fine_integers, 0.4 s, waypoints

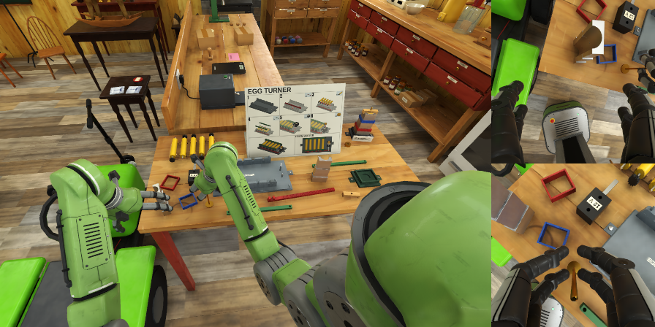R 593 -158 84, 42 15 -90, 33 -94 0, 10, tips 18 -13 147, 18 13 147, -18 13 147, -18 -13 147. L 562 38 136, 19 -25 -95, -16 -96 22, 126, tips 18 74 147, 18 -74 147, -18 -74 147, -18 74 147. Base. Camera 103 -41 737, 59 -34 -73, -50 -86 0
59309,-15804,8388,-29457,-5083,-6838,979,1842,-1259,14660,1842,1320,14686,-1842,1340,14699,-1842,-1322,14700,56204,3805,13625,28791,-2020,3076,12610,1842,7401,14657,1842,-7409,14653,-1842,-7409,14653,-1842,7409,14653,0,0,0

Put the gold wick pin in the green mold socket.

59332,-15801,8401,-29455,-5080,-6840,41,1842,-503,14659,1842,411,14695,-1842,450,14710,-1842,-420,14702,56195,3798,13628,28798,-2022,3074,12610,1842,7401,14657,1842,-7409,14653,-1842,-7409,14653,-1842,7409,14653,16,0,1
